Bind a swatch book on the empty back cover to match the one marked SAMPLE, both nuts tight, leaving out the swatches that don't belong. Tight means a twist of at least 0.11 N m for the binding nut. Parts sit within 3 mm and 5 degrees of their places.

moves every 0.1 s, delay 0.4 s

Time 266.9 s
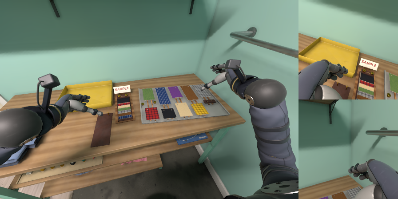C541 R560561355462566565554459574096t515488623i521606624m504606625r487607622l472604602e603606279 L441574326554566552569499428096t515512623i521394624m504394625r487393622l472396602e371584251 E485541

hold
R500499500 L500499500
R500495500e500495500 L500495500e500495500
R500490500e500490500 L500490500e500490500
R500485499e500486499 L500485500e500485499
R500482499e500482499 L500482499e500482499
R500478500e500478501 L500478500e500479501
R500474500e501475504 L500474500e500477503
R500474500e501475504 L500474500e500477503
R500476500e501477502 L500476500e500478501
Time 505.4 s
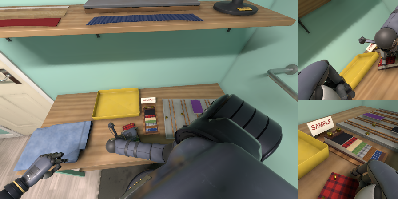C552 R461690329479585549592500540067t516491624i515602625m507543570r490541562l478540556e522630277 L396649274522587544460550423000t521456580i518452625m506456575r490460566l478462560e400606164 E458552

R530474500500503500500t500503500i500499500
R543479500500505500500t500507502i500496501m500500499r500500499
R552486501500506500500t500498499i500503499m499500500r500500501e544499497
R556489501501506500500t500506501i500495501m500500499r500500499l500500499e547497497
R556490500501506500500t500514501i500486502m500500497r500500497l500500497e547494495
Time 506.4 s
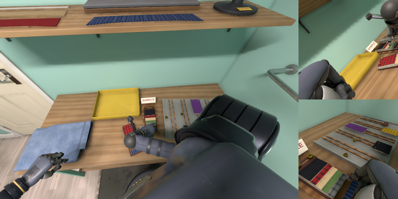C552 R493674329485585551596500528042t515507627i515584629m506544572r490540564l478539557e549630274 L396649274522587544460550423000t521456580i518452625m506456575r490460566l478462560e400606164 E458552

R556505500500506500500t499487499i499514497r500500501l500500501e530482476
R556509500500507500500t500487499e526482478
R555511500501507500500e521483478
R555513499500506499500
R555513499500506499500t500499500
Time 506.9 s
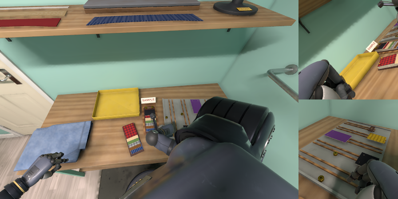C552 R523673330491585552598500518044t515506625i515587627m506543574r490540565l479539559e567623259 L396649274522587544460550423000t521456580i518452625m506456575r490460566l478462560e400606164 E458552

R553513500500506500500e515484487
R550512501500506500500e508488485
R539509500500505500500
R525506499
R512503500
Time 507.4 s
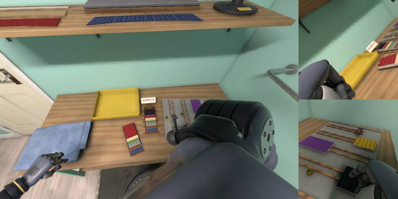C552 R553679330497585553600500506061t515495624i515598626m506543574r490540566l478539560e580614249 L396649274522587544460550423000t521456580i518452625m506456575r490460566l478462560e400606164 E458552

R504501500500501499500
hold
hold
R499504500
R500510499
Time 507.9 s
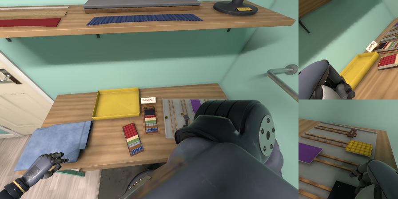C552 R568683330499585553600500501061t515495624i515598626m506543574r490540566l478539560e584609245 L396649274522587544460550423000t521456580i518452625m506456575r490460566l478462560e400606164 E458552

R500515499500501501500
R500517500
R500515500
R500511500
R499506500e500502504
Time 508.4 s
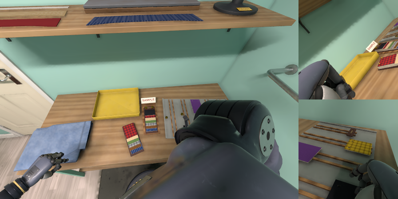C552 R568686329500585553600500500061t515495624i515598626m506543574r490540566l478539560e583610245 L396649274522587544460550423000t521456580i518452625m506456575r490460566l478462560e400606164 E458552

hold
hold
Rt499504500i500496500
Rt499511500i500488500
Rt499510502i500490502m500500499r500500499l501500499
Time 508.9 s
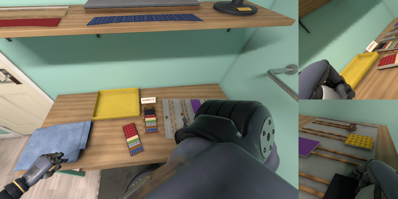C552 R568691330500585553600500499061t516495625i515599625m506543574r490540566l478539560e581612246 L396649274522587544460550423000t521456580i518452625m506456575r490460566l478462560e400606164 E458552

Rt499520501i500480502m500500497r500500497l501500497
R501501500t500528498i501472499
R501494500m500500497r500500497l501500497
R498485500t500526498m500500497r500500497l501500498
R486475500500498500500m500500497l500500498
R471470498500497499500m500500497r500500497l500500498e498500497
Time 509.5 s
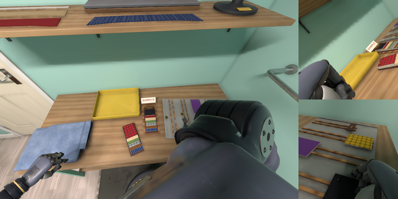C552 R568691330500585553600500499052t517502626i515593626m506544573r490540565l479539558e581612247 L396649275522587544460550423000t521456580i518452625m506456575r490460566l478462560e400606164 E458552

R458475498500495499500e491507500
R449483499500494500500m500500497r500501497l500501498e483513503
R445487499500494500500e477517504
R444489498500494500500m500500497l500501498e474517505
R445490498501494500500e472517507
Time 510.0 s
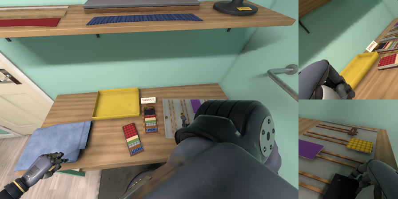C552 R562682329499585553600500502050t516502625i515591626m506544568r490540560l479539555e581611245 L395649274522587544460550423000t521456580i518452625m506456575r490460566l478462560e400606164 E458552

R444492497501494500500m500501498r500501499l500501499e470517508
R444494497500494501500e468517508
R444496498500493501500e466515509
R444498498500493500500r499501499l500501499e465514510
R444499498500494500500e463512510
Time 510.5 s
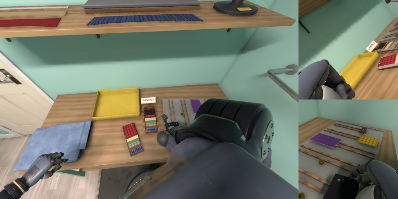C552 R533674328494585553599499512050t516502625i515591626m506544564r490541557l478541552e569620247 L395649274522587544460550423000t521456580i518452625m506456575r490460566l478462560e400606164 E458552

R444500498500494500500e464510513
R444502498500493500500e468509522
R445507498500493501500e469508525
R446512498499493501500e469506527
R448517497499494501500e468504529
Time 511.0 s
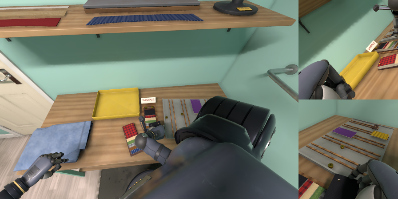C552 R503672327488585552597500524051t516502625i515591626m506545563r490542556l478542551e551627252 L396649274522587544460550423000t521456580i518452625m506456575r490460566l478462560e400606164 E458552

R454521498499495500500e469502532
R466519499500496500500e476500527
R479513499e484499516
R491507499499499501500
hold
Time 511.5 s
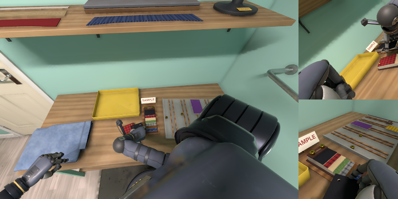C552 R474677325482585550594500535051t516502625i515591626m506545563r490542556l478542551e533631265 L396649274522587544460550423000t521456580i518452625m506456575r490460566l478462560e400606164 E458552

hold
R500500500
hold
R499501503
R497501506e498499509
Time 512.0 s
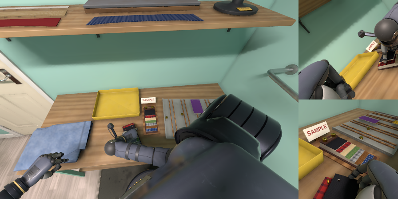C552 R463683325480585549593500538051t516502625i515591626m506545563r490542556l478542551e525631273 L396649274522587544460550423000t521456580i518452625m506456575r490460566l478462560e400606164 E458552

R495502512
R494503516
R495503513
R496501508
R498502504
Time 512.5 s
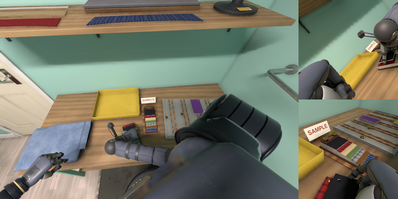C552 R462684326480585549592500538051t516502625i515591626m506545563r490542556l478542551e524631274 L396649274522587544460550423000t521456580i518452625m506456575r490460566l478462560e400606164 E458552

R500503502
R501503500
R500503500
R500503500
R500502500
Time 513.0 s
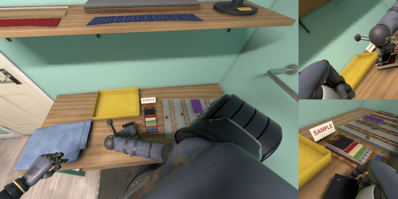C552 R460685332480585549592500538051t516502625i515591626m506545563r490542556l478542551e521630278 L396649274522587544460550423000t521456580i518452625m506456575r490460566l478462560e400606164 E458552

hold
hold
hold
R500502500
R500504500
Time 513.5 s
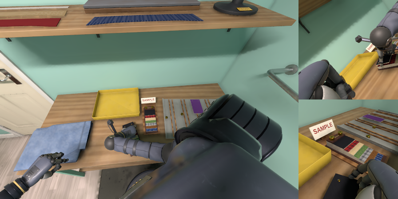C552 R460687332480585549592500538051t516502625i515591626m506545563r490542556l478542551e521630278 L396649274522587544460550423000t521456580i518452625m506456575r490460566l478462560e400606164 E458552

R500504500
R500504500
hold
hold
hold
R500501500
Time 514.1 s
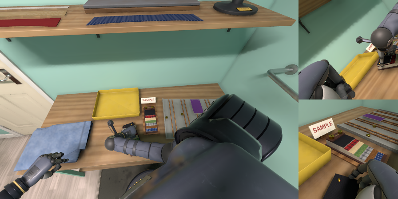C552 R460688332480585549592500538051t516502625i515591626m506545563r490542556l478542551e521630278 L396649274522587544460550423000t521456580i518452625m506456575r490460566l478462560e400606164 E458552

R500502500t501520500i501481500r500501500
Rt500507500i500494500
Rt500499500i500501500r500499500
Rt500498500i500502500r500499500
Rt500497500i500503500
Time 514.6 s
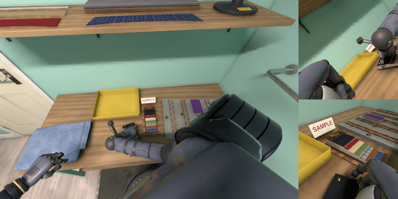C552 R460689332480585549592500538051t516502625i515591626m506545563r490542556l478542551e520630278 L396649274522587544460550423000t521456580i518452625m506456575r490460566l478462560e400606164 E458552

Rt500496500i500503500
Rt499492500i500507500m500499505r500499502l500498503
Rm500498507r500499506l500499503
Rm500498507r500499505l501498506
Ri500501500m500500506l501499503
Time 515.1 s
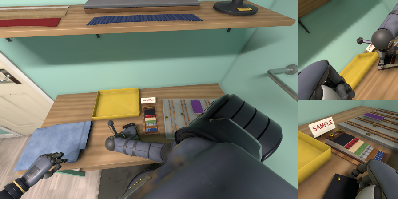C552 R460689332480585549592500538056t516499625i515595626m506545563r490542556l478542551e520630278 L396649274522587544460550423000t521456580i518452625m506456575r490460566l478462560e400606164 E458552

R500499500i500501500m500501504r500500502l501498503
R500492500m500501503r500500502l501499503
R503483500t500503500i500497500r500500504l500500503
R513473501500501500500t500507502i500493502
R526468502500502500500t500502500i500498500l500500501e528503502
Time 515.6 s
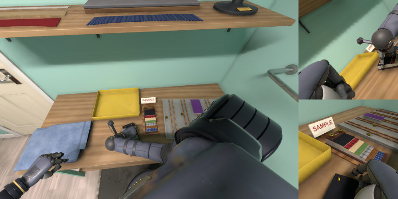C552 R460689332480585549592500538066t515492624i515602625m506543572r490540562l478540556e520630278 L396649274522587544460550423000t521456580i518452625m506456575r490460566l478462560e400606164 E458552

R540471503501502500500e539502502
R549479503501502500500e545501500
R554488504500503500500e547498497
R555495504500504499500
R555498504501504499500e542494483
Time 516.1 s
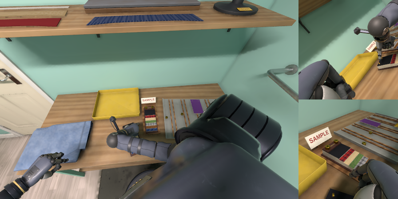C552 R468677332480585549593500537060t515495625i515597626m506543574r490540566l478539559e527631278 L396649274522587544460550423000t521456580i518452625m506456575r490460566l478462560e400606164 E458552

R555500503501504500500e539492473
R555500503501504500500e536490470
R555500503501504500500e533488469
R556501504e534485476
R556502504500503499500e537481485
